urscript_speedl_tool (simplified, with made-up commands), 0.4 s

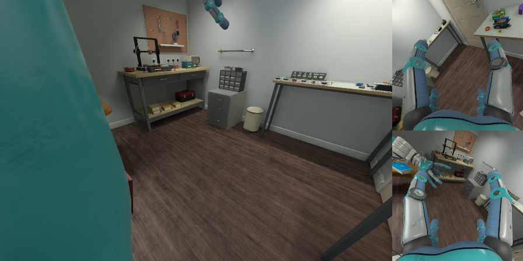R 223 -232 108, -24 17 96, 90 40 16, 126, tips 0 -73 123, 72 0 123, 0 72 123, -72 0 123. L 78 -122 364, 89 35 28, 35 -16 -92, 126, tips 0 73 123, 73 0 123, 0 -73 123, -73 0 123. Base. Head 55 30. Camera 1239, 0 50 87, 100 0 0

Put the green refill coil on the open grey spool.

right: speedl(in_tool([0.000, 0.002, 0.001, 0.00, 0.00, 0.00]), a=5)
right: rq_move(0)
right: set_thumb([0.000, 0.000, 0.000])
right: set_index([0.000, 0.000, 0.000])
right: set_middle([0.000, 0.000, 0.000])
right: set_ring([0.000, 0.000, 0.000])
left: speedl(in_tool([0.000, -0.001, 0.002, 0.00, 0.00, 0.00]), a=5)
left: rq_move(0)
left: set_thumb([0.000, 0.000, 0.000])
left: set_index([0.000, 0.000, 0.000])
left: set_middle([0.000, 0.000, 0.000])
left: set_ring([0.000, 0.000, 0.000])
set_base([0.327, 0.002, 0.139])
set_head([0.00, 0.00])
